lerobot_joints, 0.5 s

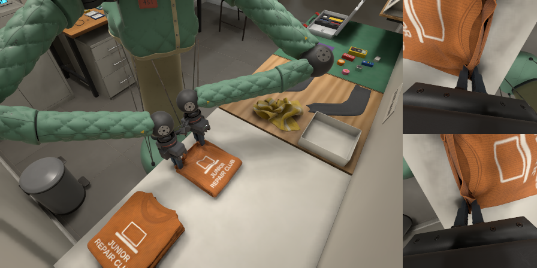R joints 72 45 -108 124 46 -64 -30, 575 -103 818, 23 15 -96, 83 49 27, 10. L joints 65 30 -104 126 44 -93 42, 501 20 818, 23 14 -96, -83 -49 -27, 10. Torso joints 773. Base. Camera 1057 -200 1586, -60 24 -77, 37 93 0
{"right_j1.pos": 71.7, "right_j2.pos": 45.1, "right_j3.pos": -107.9, "right_j4.pos": 124.5, "right_j5.pos": 46.2, "right_j6.pos": -64.4, "right_j7.pos": -29.6, "right_grip.pos": 9, "left_j1.pos": 64.7, "left_j2.pos": 30.0, "left_j3.pos": -103.9, "left_j4.pos": 125.7, "left_j5.pos": 44.2, "left_j6.pos": -93.1, "left_j7.pos": 41.9, "left_grip.pos": 9, "t1.pos": 772.8, "forward.pos": 0.0, "left.pos": 0.0, "turn_left.pos": 0.0}

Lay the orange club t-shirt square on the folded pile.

{"right_j1.pos": 71.2, "right_j2.pos": 45.2, "right_j3.pos": -107.8, "right_j4.pos": 124.5, "right_j5.pos": 44.1, "right_j6.pos": -64.0, "right_j7.pos": -29.0, "right_grip.pos": 4, "left_j1.pos": 64.8, "left_j2.pos": 29.7, "left_j3.pos": -104.5, "left_j4.pos": 125.5, "left_j5.pos": 43.1, "left_j6.pos": -94.0, "left_j7.pos": 42.2, "left_grip.pos": 5, "t1.pos": 772.3, "forward.pos": 0.1, "left.pos": 0.0, "turn_left.pos": 0.0}
